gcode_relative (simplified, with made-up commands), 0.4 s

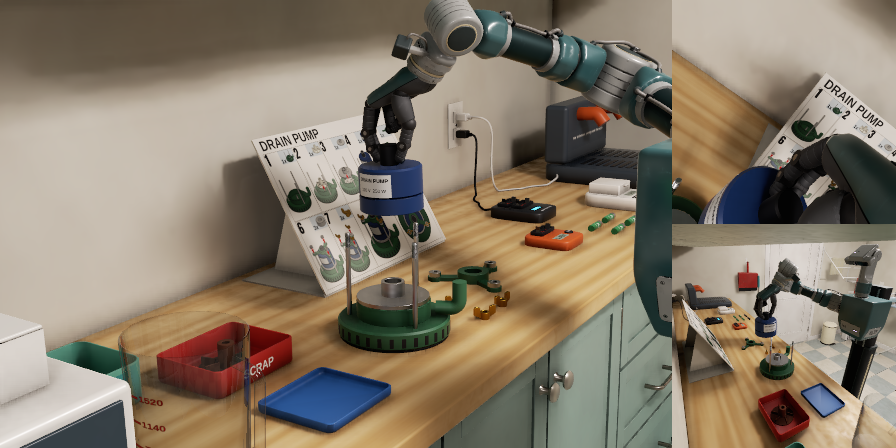R 577 -66 268, 0 1 -100, 100 0 0, 21, tips 15 29 124, 24 65 125, 6 65 125, -10 43 56, -22 42 51. Camera -275 1090 523, 62 -74 -25, -77 -63 -3

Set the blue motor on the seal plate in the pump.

G91 G1 X-33.2 Y43.5 Z-8.9 A0.0 B0.0 C0.0 S6.5
